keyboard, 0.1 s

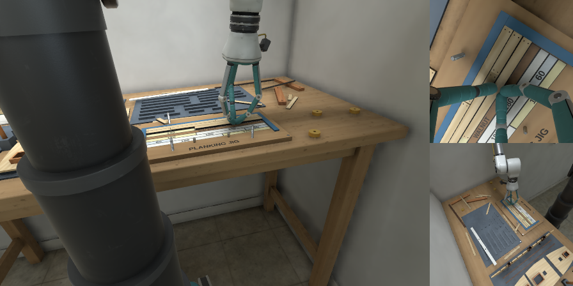R 40 223 517, -9 99 7, 22 9 -97, 2, tips 0 -13 198, 4 2 199, -4 3 199. Base. Camera 1070, -3 49 87, 100 6 0

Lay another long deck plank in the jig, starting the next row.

> z12 thumb 0 -8 2 index 12 7 3 middle -11 7 3
